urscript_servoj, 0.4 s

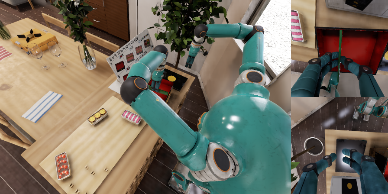R joints 116 101 -78 119 107 -90 -59, 429 -339 144, -1 0 -100, -23 97 0, 13, tips 0 -16 145, 12 15 147, -12 15 147. L joints 138 38 -94 89 -63 81 -1, 468 -28 135, -7 3 -100, 23 -97 -5, 0, tips 0 8 145, 12 -8 146, -12 -8 146. Torso joints 367. Base. Camera 184 463 777, 36 -49 -79, -77 -64 4
servoj([2.0219, 1.7608, -1.3534, 2.0744, 1.8641, -1.5636, -1.0314]) # right
rq_move(228) # right
set_thumb([0.000, -0.016, 0.145]) # right
set_index([0.012, 0.015, 0.147]) # right
set_middle([-0.012, 0.015, 0.147]) # right
servoj([2.4167, 0.6553, -1.6460, 1.5579, -1.0944, 1.4212, -0.0088]) # left
rq_move(255) # left
set_thumb([0.000, 0.008, 0.145]) # left
set_index([0.012, -0.008, 0.146]) # left
set_middle([-0.012, -0.008, 0.146]) # left
set_torso([0.367])
set_base([0.000, 0.000, 0.0000])

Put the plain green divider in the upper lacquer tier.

rq_move(229) # right
servoj([2.3995, 0.6547, -1.6502, 1.5539, -1.1011, 1.4105, -0.0153]) # left
set_thumb([0.000, -0.013, 0.133]) # left
set_index([0.012, 0.010, 0.138]) # left
set_middle([-0.012, 0.011, 0.137]) # left
